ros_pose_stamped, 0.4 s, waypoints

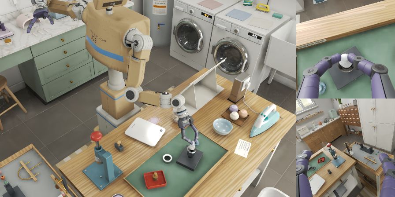R 359 -185 619, 56 79 -27, 71 -62 -33, 126, tips 0 -74 146, 0 74 147. L 74 731 171, 15 66 -74, 97 -25 -3, 10, tips 0 11 146, 0 -15 146. Base. Camera 971 1247 1392, -53 -51 -67, -70 71 2
right_pose: {position: {x: 0.3595, y: -0.1845, z: 0.6190}, orientation: {x: -0.760, y: -0.235, z: -0.480, w: 0.369}}
right_gripper: {position: 0.1261}
right_thumb: {thumb_x: 0.0000, thumb_y: -0.0744, thumb_z: 0.1461}
right_index: {index_x: 0.0000, index_y: 0.0736, index_z: 0.1467}
left_pose: {position: {x: 0.0738, y: 0.7313, z: 0.1712}, orientation: {x: -0.741, y: -0.565, z: -0.277, w: 0.232}}
left_gripper: {position: 0.0096}
left_thumb: {thumb_x: 0.0000, thumb_y: 0.0110, thumb_z: 0.1456}
left_index: {index_x: 0.0000, index_y: -0.0152, index_z: 0.1461}
base: {forward: 0.0000, left: 0.0000, turn_left: 0.000}

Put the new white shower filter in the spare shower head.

right_pose: {position: {x: 0.3594, y: -0.1846, z: 0.6190}, orientation: {x: -0.760, y: -0.235, z: -0.481, w: 0.369}}
left_pose: {position: {x: 0.0749, y: 0.7302, z: 0.1390}, orientation: {x: -0.742, y: -0.563, z: -0.274, w: 0.238}}
left_gripper: {position: 0.0000}
left_thumb: {thumb_x: 0.0000, thumb_y: 0.0015, thumb_z: 0.1417}
left_index: {index_x: 0.0000, index_y: -0.0012, index_z: 0.1409}
base: {forward: -0.0001, left: -0.0001, turn_left: 0.000}
